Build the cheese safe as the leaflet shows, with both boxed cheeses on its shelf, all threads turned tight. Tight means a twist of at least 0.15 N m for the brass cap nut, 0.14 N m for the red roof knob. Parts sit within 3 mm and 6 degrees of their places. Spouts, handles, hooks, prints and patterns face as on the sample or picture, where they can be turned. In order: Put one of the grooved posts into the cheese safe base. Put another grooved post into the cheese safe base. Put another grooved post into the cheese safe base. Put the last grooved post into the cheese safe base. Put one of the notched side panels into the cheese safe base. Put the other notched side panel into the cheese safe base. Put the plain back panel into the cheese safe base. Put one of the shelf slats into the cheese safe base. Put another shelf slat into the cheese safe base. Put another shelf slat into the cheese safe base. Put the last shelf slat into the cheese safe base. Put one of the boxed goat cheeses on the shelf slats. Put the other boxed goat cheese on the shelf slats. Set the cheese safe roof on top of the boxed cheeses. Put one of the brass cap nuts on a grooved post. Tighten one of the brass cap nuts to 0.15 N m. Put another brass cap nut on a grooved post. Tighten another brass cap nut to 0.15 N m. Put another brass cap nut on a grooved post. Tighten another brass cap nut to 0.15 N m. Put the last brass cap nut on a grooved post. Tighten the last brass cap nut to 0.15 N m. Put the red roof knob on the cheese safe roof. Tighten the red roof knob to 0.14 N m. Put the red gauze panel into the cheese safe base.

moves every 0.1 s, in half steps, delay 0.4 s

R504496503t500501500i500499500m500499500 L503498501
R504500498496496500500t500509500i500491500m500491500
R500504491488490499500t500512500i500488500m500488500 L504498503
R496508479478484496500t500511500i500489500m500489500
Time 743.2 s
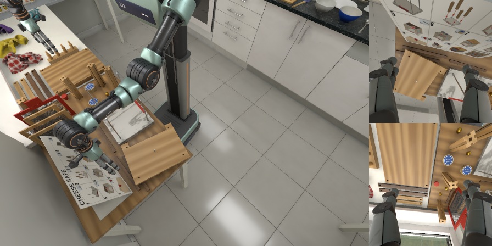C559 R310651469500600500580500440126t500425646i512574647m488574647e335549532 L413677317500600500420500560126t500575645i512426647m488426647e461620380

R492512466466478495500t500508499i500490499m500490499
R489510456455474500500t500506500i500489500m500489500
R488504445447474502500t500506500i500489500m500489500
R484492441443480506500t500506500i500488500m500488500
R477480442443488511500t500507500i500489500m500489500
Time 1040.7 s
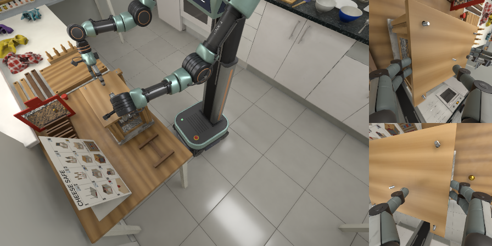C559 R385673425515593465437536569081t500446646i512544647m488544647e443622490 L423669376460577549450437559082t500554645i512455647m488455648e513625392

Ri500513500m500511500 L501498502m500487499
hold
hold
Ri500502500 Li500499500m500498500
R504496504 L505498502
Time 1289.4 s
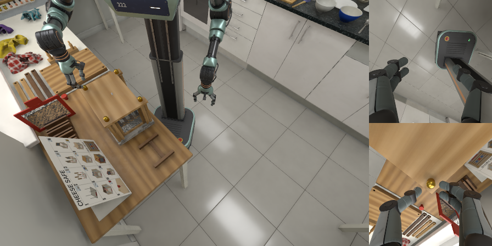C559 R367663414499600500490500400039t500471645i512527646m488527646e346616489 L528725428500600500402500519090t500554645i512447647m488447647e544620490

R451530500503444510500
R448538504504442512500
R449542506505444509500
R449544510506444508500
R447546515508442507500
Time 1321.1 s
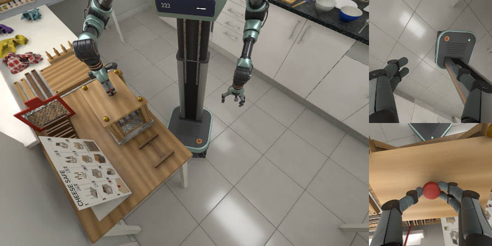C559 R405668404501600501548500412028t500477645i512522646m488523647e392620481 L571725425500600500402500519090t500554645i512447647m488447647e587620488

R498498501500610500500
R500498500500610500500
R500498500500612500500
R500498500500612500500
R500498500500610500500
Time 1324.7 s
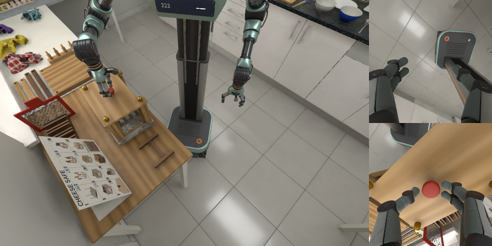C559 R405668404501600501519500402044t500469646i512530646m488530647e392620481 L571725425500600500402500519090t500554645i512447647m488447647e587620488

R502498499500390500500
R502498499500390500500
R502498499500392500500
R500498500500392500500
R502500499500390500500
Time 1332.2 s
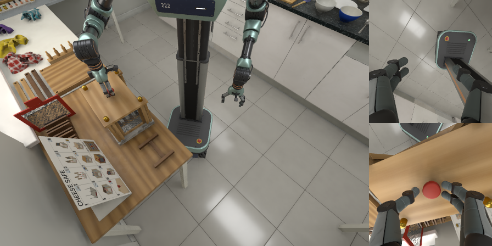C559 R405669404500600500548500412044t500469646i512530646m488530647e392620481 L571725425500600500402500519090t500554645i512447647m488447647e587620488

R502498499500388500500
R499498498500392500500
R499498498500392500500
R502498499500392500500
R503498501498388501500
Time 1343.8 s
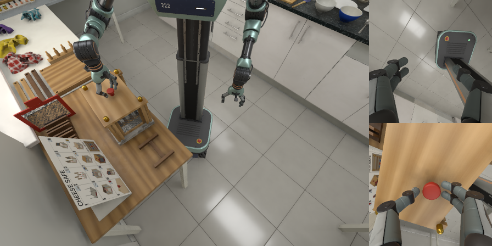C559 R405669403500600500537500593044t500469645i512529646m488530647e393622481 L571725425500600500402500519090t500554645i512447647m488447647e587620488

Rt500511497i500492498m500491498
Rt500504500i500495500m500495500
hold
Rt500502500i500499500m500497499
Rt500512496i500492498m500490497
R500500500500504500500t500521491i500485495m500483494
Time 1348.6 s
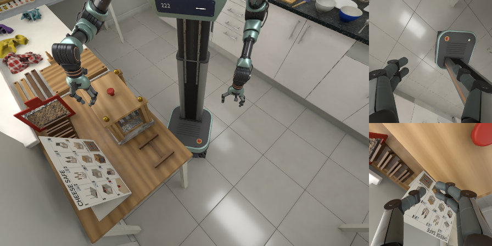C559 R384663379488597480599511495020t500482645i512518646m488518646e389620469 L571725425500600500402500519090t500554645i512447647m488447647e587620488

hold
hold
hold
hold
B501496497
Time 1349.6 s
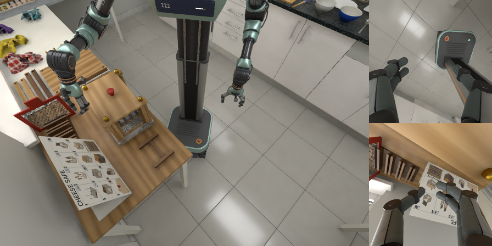C559 R376665372483595474594508467022t500480645i512519646m488519646e391623465 L570726425500600500402499520090t500554645i512447647m488447647e587620487

B513444461
B511450464
B509458470
B507471479
B503486489
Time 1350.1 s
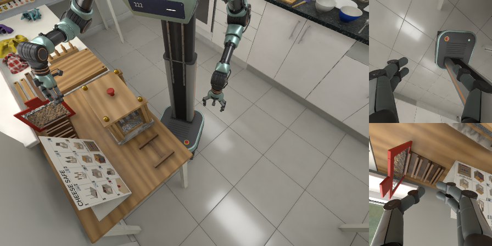C559 R338666389480595476589507456022t500480645i512519646m488519646e368623478 L537725417500600500405500532090t500554645i512447647m488447647e565620478

hold
hold
hold
hold
hold
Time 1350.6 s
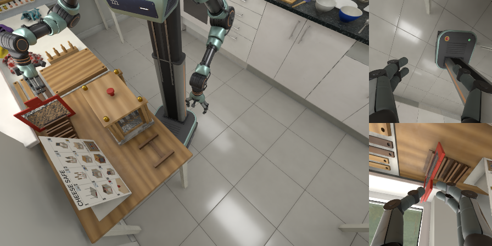C559 R314666403479595478585507448022t500480645i512519646m488519646e349623491 L516725415500600500408500540090t500554645i512447647m488447647e546620472

hold
hold
hold
hold
R497498495497506499500
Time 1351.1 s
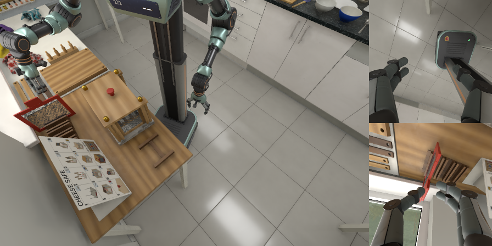C559 R316666403478595478585507449022t500480645i512519646m488519646e350623491 L517725415500600500408500539090t500554645i512447647m488447647e546620472

R487500491493514499500
R474500484488524499500
R467500479486532498500
R466502477483532497500
R468500476483532497500
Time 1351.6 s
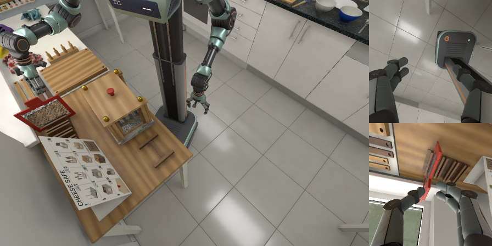C559 R315666402478595477584506446022t500480645i512519646m488519646e349623491 L517725415500600500408500539090t500554645i512447647m488447647e546620472

R477498480487524497500
R487500488491516500500
R494500496
hold
R501496502500500500500
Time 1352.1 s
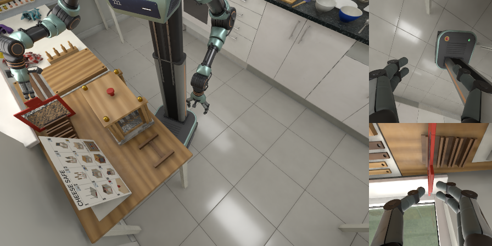C559 R306666396473592471565496424022t500480645i512519646m488519646e349623487 L517725415500600500408500539090t500554645i512447647m488447647e546620472

hold
R502500499t500503500i500497500m500497500
R503510496t500503499i500498500m500498500
R506520495t500511496i500492498m500492498
R505528497t500502500i500499500m500499500
R504530498t500508497i500494498m500494498
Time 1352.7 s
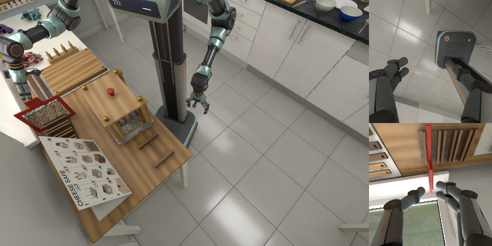C559 R304666395471591470562493422022t500480645i512519646m488519646e350624486 L517725415500600500408500540090t500554645i512447647m488447647e546620472

R503522501t500496502i500501501m500502501
R501516502
R501508502
hold
hold
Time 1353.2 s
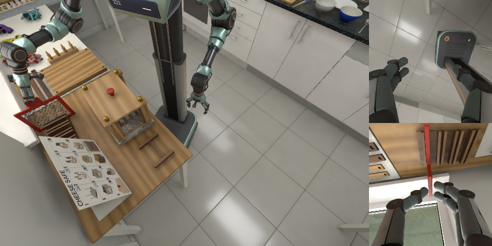C559 R305672394472591470562494422010t500487644i512514645m488514646e353627484 L517725415500600500408500539090t500554645i512447647m488447647e546620472

hold
Rt500504500i500496500m500496500
R501500502
Rt500504500i500496500m500495500
Rt500504500i500496500m500495500
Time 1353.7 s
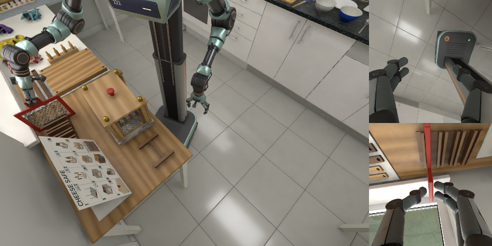C559 R305675394471591470562494422014t500484645i512515646m488515646e354627484 L517725415500600500408500539090t500554645i512447647m488447647e546620472

Rt500504500i500496500m500495500
Rt500499500i500498500m500499500
Rt500508496i500494497m500493497
Rt500518491i500487494m500487494
Rt500525486i500482491m500482491
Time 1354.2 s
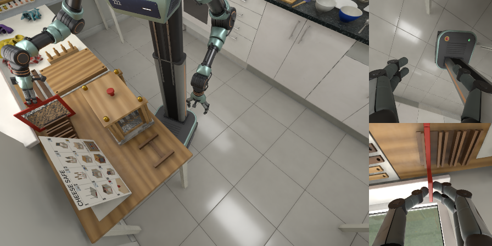C559 R305675394471591470562494422006t500488645i512511646m488511647e354627484 L517725415500600500408500539090t500554645i512447647m488447647e546620472

Rt500523487
Rt500523487m500481491
hold
Ri500482491
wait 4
R503496501
hold
hold
hold
R501480502
R503460501
R504436503500494500500
R506416504500484500500
R518406504500466500500
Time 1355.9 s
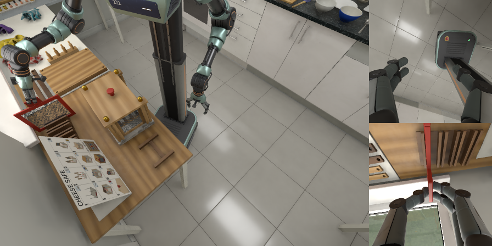C559 R305675394471591470562494422002t500490644i512509646m488509646e354627484 L517725415500600500408500539090t500554645i512447647m488447647e546620472

R533408503500452500500
R543408505500444500500
R547406505502440499500
R550410506501440497500
R552410505499442498500
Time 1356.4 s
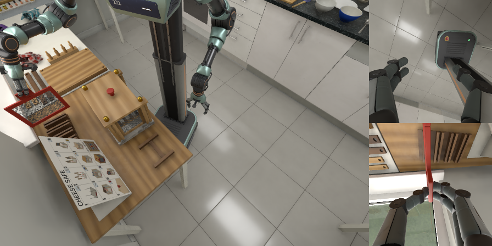C559 R307657394476591466572494431002t500490644i512509646m488509646e345619488 L517725415500600500408500539090t500554645i512447647m488447647e546620472

R551412503499444498500
R551410503500442500500
R549412504500442500500
R551414503500442500500
R548424502499448498500
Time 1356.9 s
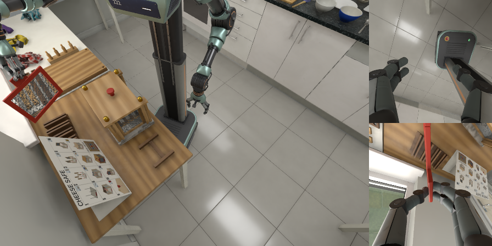C559 R320633395496591459597494477002t500491644i512509646m488509646e331598496 L517725415500600500408500539090t500554645i512447647m488447647e546620472

R541432502499454498500
R530448501502466499500
R521466501502478499500
R512482501500490500500
hold
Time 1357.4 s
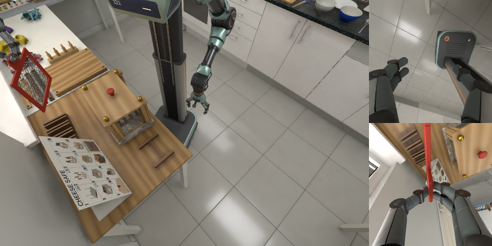C559 R333610396518591463595494530002t500491644i512509646m488509646e327594488 L517725415500600500408500540090t500554645i512447647m488447647e546620472

hold
R504498503500500500500
R504498503
B498501501
B492506504
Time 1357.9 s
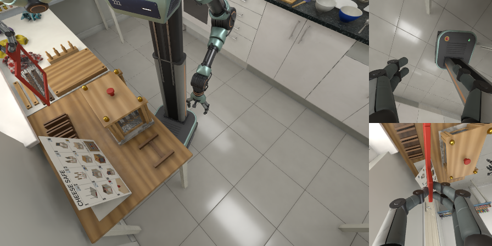C559 R338602396525591467588493547002t500491644i512509646m488509646e328598478 L517725414500600500408500539090t500554645i512447647m488447647e546620472

B483513508
B473520512
B466526515
B459531519
B453535521
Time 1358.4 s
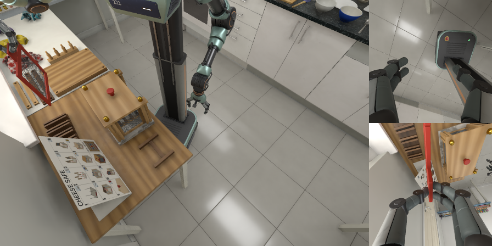C559 R339603396525591467588493548002t500491644i512509646m488509646e330598478 L518725415500600500408500539090t500554645i512447647m488447647e547620473

B451536523
B449538524
B447539525
B449538524
B452535522
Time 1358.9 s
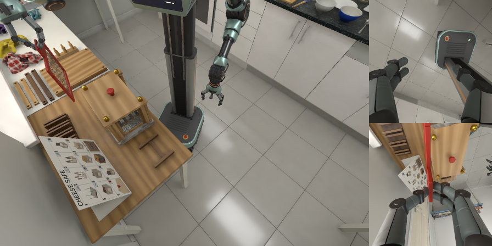C559 R366602402527591469584493553002t500491644i512509646m488509646e350597483 L543725432500600500406500533090t500554645i512447647m488447647e568620491

Rt500522488m500481490 B456532520
B460529518
B469524515
B477518511
B485511507
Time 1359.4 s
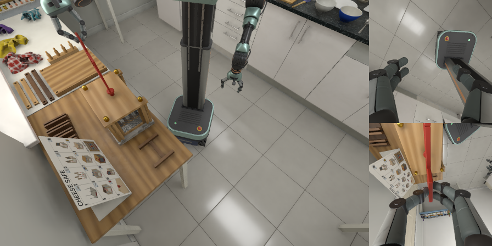C559 R403602411529591471579493560002t500491644i512509646m488509646e380598490 L576725457500600500403500525090t500554645i512447647m488447647e595620518

B493505503
hold
hold
hold
hold
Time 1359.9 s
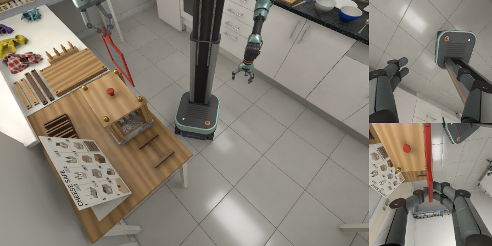C559 R424602419531591473576494564002t500490645i512509646m488509646e396598496 L594725474499600500402499520090t500554645i512447647m488447647e610620536

hold
R507508505
R504526503
R503542501500498500500
R501548502
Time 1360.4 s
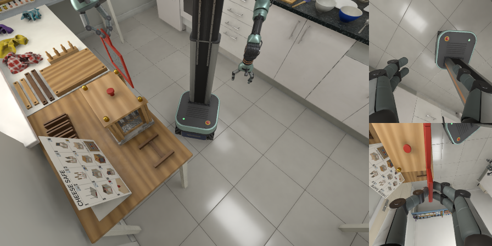C559 R422603418531591473576493564002t500490645i512509646m488509646e396598496 L593725473500600500402500519090t500554645i512447647m488447647e610620536

R501542502502498499500
R503530501
hold
R504500503
hold
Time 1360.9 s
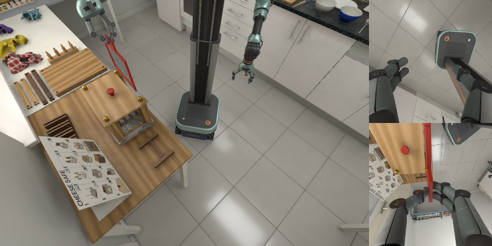C559 R423611418531591474575493565002t500490645i512509646m488509646e396600501 L594725474500600500402500519090t500554645i512447647m488447647e610620536

R503498501
hold
hold
hold
hold
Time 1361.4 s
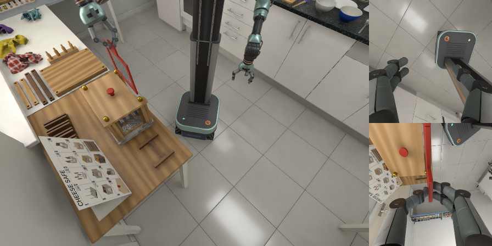C559 R423615418532591474575492566002t500490645i512509646m488509646e397601502 L594725474500600500402500519090t500554645i512447647m488447647e610620536

R502500504
R501504502
R501508502
R501510502
R503508501
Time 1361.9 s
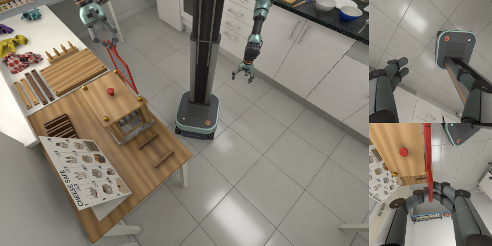C559 R423615418532591474575492566002t500490645i512509646m488509646e397602502 L594725474500600500402500519090t500554645i512447647m488447647e610620536

R503508501499500503500
R503508501
R501508502
R501508502
R501508502
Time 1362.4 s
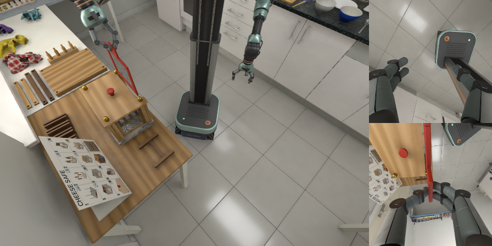C559 R423618418532591474575492566002t500490645i512509646m488509646e398602503 L594725474500600500402500519090t500554645i512447647m488447647e610620536

R504508503
R504508503
R503508501
R501510502
R501508502
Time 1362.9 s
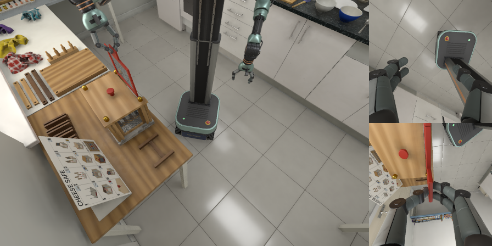C559 R423621418531591474575493566002t500490645i512509646m488509646e398603504 L594725474500600500402500519090t500554645i512447647m488447647e610620536

R501508502
R503508501
R503508501
R502508504
R502508504
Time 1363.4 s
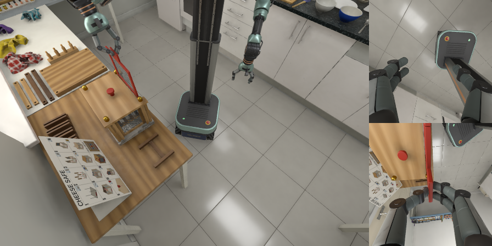C559 R423624418531591474575493566002t500490645i512509646m488509646e399604505 L594725474500600500402500519090t500554645i512447647m488447647e610620536

R501506502
hold
R503498501
hold
hold
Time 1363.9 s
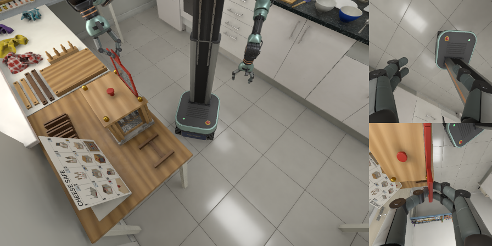C559 R423627418531592474575493566002t500490645i512509646m488509646e399605506 L594725474500600500402500519090t500554645i512447647m488447647e610620536

R502514504
R502534504
R501552502
R503560501
R503564501
R501562502
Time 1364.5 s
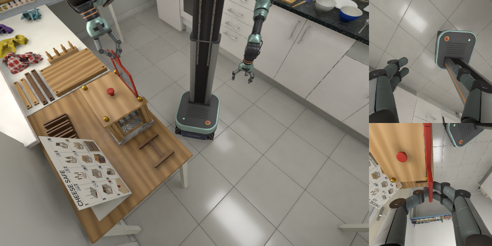C559 R423629418531591474575493566002t500490645i512509646m488509646e400606506 L594725474500600500402500519090t500554645i512447647m488447647e610620536

R501564502
R501562502
R501562502500500500500
R503562501
R504560503
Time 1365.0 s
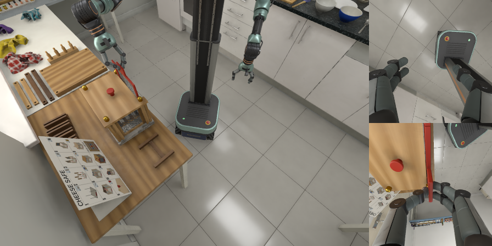C559 R423646418531591474575493566002t500490645i512509646m488509646e405614510 L594725474500600500402500519090t500554645i512447647m488447647e610620536

R503556501
R501540502
R501524502
R501518502
R501514502
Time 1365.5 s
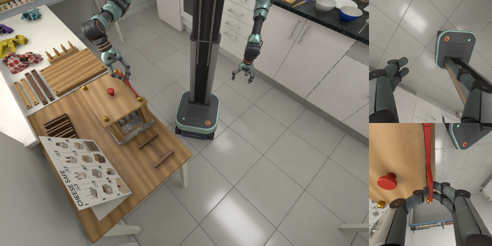C559 R423663418532591474575493566002t500490645i512509646m488509646e413622511 L594725474500600500402500519090t500554645i512447647m488447647e610620536

R501508502
hold
hold
hold
hold
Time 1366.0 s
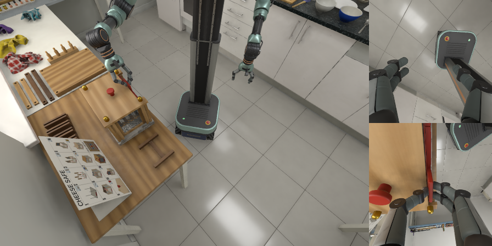C559 R423672418531591474575493566002t500490645i512509646m488509646e417625512 L594725474500600500402500519090t500554645i512447647m488447647e610620536

hold
R502498499
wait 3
Rt500511495i500490496m500490496
R501496502t500499500i500499500m500499500
Rt500499500i500501500m500501500
Rt500498500i500503500m500503500
Rt500497499i500504499m500504499
Rt500493500i500508500m500508500
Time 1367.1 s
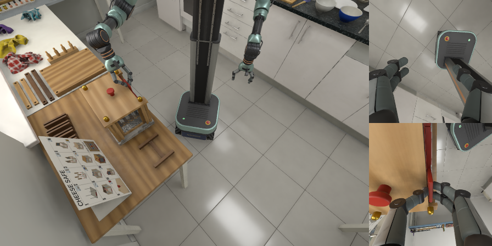C559 R423672418531591474575493566002t500490645i512509646m488509646e417625511 L594725474500600500402500519090t500554645i512447647m488447647e610620536

hold
Rt500497501i500503501m500503501
R503488501t500491500i500508500m500509500
R503472501t500489500i500510500m500510500
R501456511t500491500
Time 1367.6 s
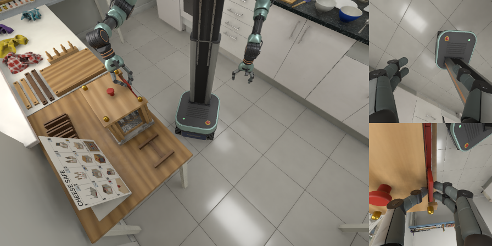C559 R423672418531591474575493566012t500485645i512514646m488514646e417625511 L594725474500600500402500519090t500554645i512447647m488447647e610620536

R505442527m500505500
R508444547
R511460562
R513474556
R512484541
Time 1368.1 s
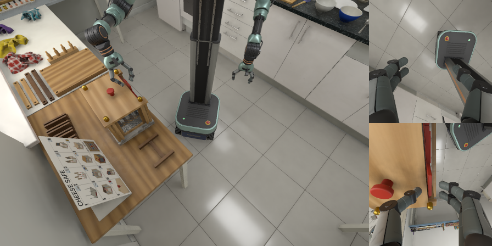C559 R423667419531591474575493566036t500472645i512526646m488526647e414623512 L594725474500600500402500519090t500554645i512447647m488447647e610620536

R506492521
R504498507
hold
R502498499
hold
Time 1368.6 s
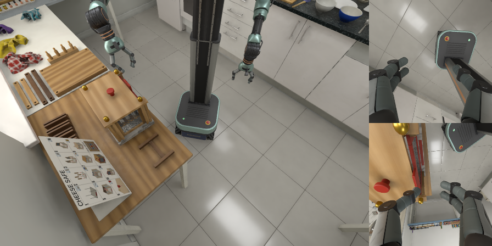C559 R426657432531591474575493566039t500471645i512528646m488528647e398601526 L594725474500600500402500519090t500554645i512447647m488447647e610620536

hold
hold
hold
hold
hold
